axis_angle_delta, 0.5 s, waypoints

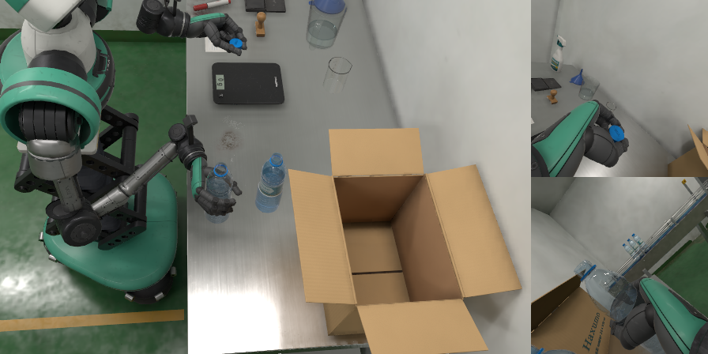R 413 -330 149, 87 -49 -6, -49 -87 7, 14, tips 16 29 120, 23 61 121, 5 55 119, -12 64 120, -27 72 108. L 439 -2 304, 72 -56 -41, -61 -79 0, 2, tips 17 -35 122, 17 -57 123, 6 -47 62, -10 -43 55, -22 -42 51. Camera 341 -859 1126, 13 51 -85, 99 -9 10

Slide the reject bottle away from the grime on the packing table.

right position: 1.2 -0.9 -2.8; rotation: 0.16 -0.07 -0.98 2.6; gripper: 0.0; thumb: 0.4 3.8 -1.7; index: -0.2 -1.6 -0.5; middle: 0.0 0.0 0.0; ring: 0.0 0.0 0.0; little: 0.0 -0.4 0.0
left position: 0.0 0.0 0.0; gripper: 0.0; thumb: 0.4 -3.7 -2.0; index: 0.6 3.3 -2.0; middle: 0.0 0.1 0.1; ring: -0.1 0.0 0.0; little: 0.0 0.0 0.0
